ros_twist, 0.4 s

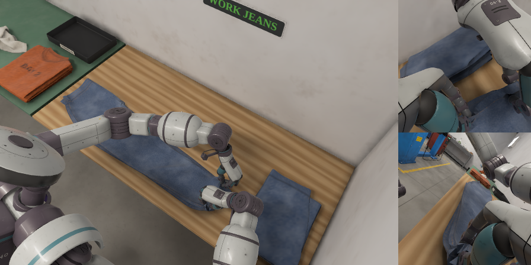R 612 -277 73, 7 20 -98, -18 97 19, 1, tips 22 50 152, 30 71 154, 6 71 153. L 728 -252 74, -14 17 -98, -19 96 19, 0, tips 21 -53 151, 29 -70 154, 6 -66 152. Base. Camera 155 -611 1348, 43 39 -81, 72 -70 4

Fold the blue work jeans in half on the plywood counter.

right_twist: {linear: {x: 0.002, y: -0.013, z: -0.080}, angular: {x: 0.06, y: 0.01, z: 0.00}}
right_gripper: {position: 0.000}
right_thumb: {thumb_x: 0.000, thumb_y: 0.000, thumb_z: 0.000}
right_index: {index_x: 0.000, index_y: 0.000, index_z: 0.000}
right_middle: {middle_x: 0.000, middle_y: 0.000, middle_z: 0.000}
left_twist: {linear: {x: 0.003, y: -0.013, z: -0.082}, angular: {x: 0.09, y: 0.01, z: 0.00}}
left_gripper: {position: 0.000}
left_thumb: {thumb_x: 0.000, thumb_y: 0.000, thumb_z: 0.000}
left_index: {index_x: 0.000, index_y: 0.000, index_z: 0.000}
left_middle: {middle_x: 0.000, middle_y: 0.000, middle_z: 0.000}
cmd_vel: {linear: {x: 0.000, y: 0.000}, angular: {z: 0.000}}
